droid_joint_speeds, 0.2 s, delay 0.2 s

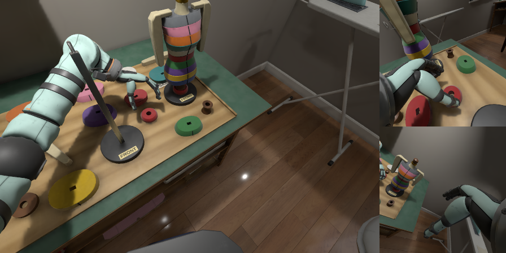R joints 59 103 11 108 139 -117 70, 420 -367 463, 17 2 -98, 98 9 17, 81, tips 13 -10 103, 18 89 104, 3 89 105. L joints 75 17 -24 50 116 -105 6, 586 -3 85, -47 -19 -86, -38 93 0, 72, tips 13 3 104, 18 -81 105, 4 -82 105. Torso joints 166. Base. Head -14 43. Camera 190 -22 508, 54 -18 -83, -24 -97 6

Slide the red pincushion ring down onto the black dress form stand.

[0.00, 0.00, -0.01, 0.00, 0.00, 0.00, 0.00, 0.00, 0.000, 0.000, 0.000, 0.000, 0.000, 0.000, 0.000, 0.000, 0.000, -0.12, -0.07, 0.00, -0.12, -0.13, 0.14, -0.25, 0.10, 0.000, 0.000, 0.000, 0.000, 0.000, 0.000, 0.000, 0.000, 0.000, 0.000, 0.000, 0.000, 0.00, 0.00, 0.00]
